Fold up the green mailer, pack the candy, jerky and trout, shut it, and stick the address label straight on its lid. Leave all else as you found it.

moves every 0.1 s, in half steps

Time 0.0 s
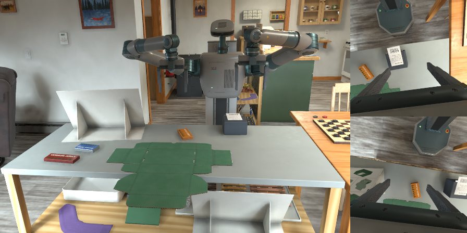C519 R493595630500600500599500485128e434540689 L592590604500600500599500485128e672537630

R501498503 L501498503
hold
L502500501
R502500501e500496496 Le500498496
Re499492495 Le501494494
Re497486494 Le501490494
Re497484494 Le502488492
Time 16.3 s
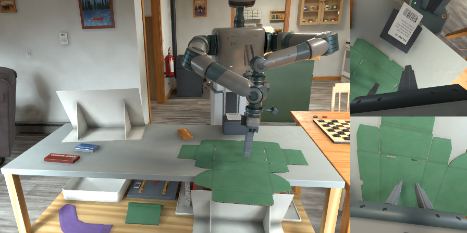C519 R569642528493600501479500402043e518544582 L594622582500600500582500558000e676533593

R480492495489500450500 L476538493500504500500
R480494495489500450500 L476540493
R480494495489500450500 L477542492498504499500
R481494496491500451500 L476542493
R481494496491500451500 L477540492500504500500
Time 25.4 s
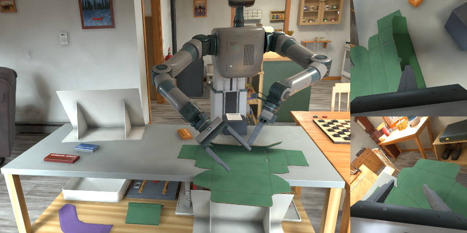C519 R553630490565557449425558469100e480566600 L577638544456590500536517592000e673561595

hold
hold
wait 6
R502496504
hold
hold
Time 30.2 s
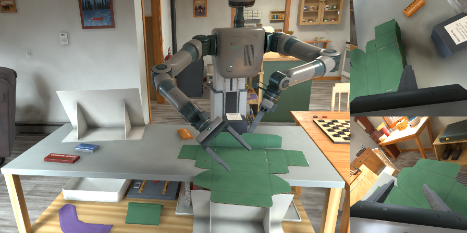C519 R553629490565557449425558469100e480566601 L581629556456590502533514593000e684554596

L521464496527480509500
L519468488526480508540
L512476491518486505540
L506486497510492503526
hold
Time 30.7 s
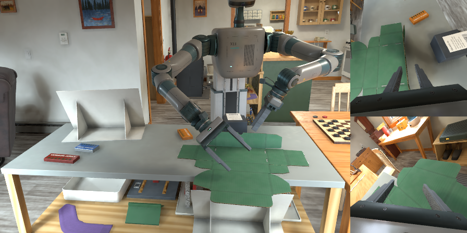C519 R553630490565557449425558469100e480566601 L584623555451587510521501598044e686554597

L503500502501500503500
L504512500502500513500
L506524497505500524500
L510534494508500534500
L512540491508500539493
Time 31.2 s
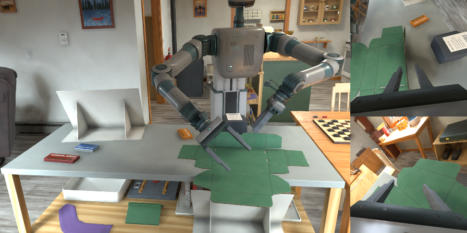C519 R553630490565557449425558469100e480566601 L584625554444582512521500598044e690562599

L511552493507500532500
L510562494504500521493
L509566496
L508562498
L507544499
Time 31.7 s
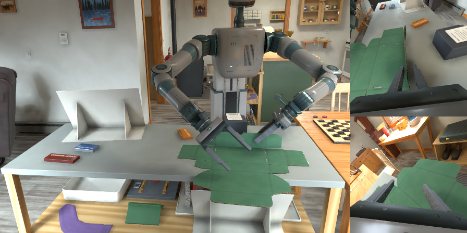C519 R553630490565557449425558469100e480566601 L586639552431571516521499598030e690576604

hold
hold
hold
L501498503500500500470
hold
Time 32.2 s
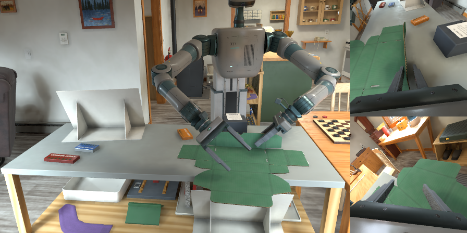C519 R553630490565557449425558469100e480566601 L587642552431571515521500598030e690578605

hold
hold
L502498504
L511498513499498502500e514496503
L521498528e533496512
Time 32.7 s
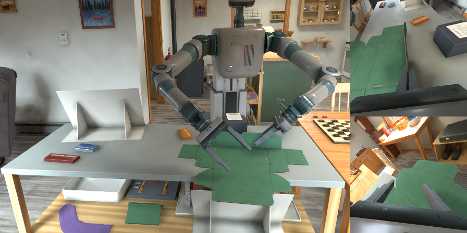C519 R553630490565557449425558469100e480566601 L587642553431571515521500598003e690578605

L534498542500496500500e551498520
L539498552500496500500
L542498556500496500500
L543498557500496500500
L543498557
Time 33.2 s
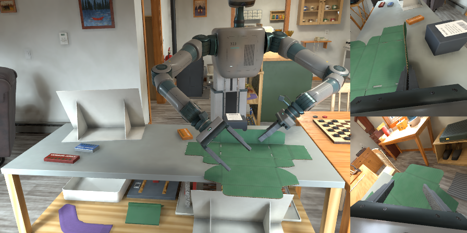C519 R553630490565557449425558469100e480566601 L595642563430571512517501598003e703578610

L545498558502496501500
L544498560
L543498557500496500500
L539498552
L533498544
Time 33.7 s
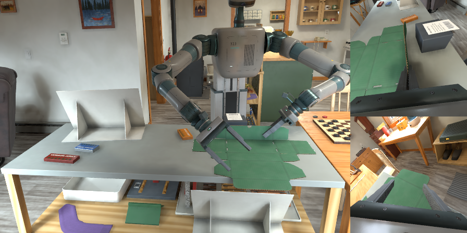C519 R553629490565557449425558469100e480566601 L604642574430571510515501599003e716577618

L522498531502498501500
hold
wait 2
L501500503500500500500
hold
hold
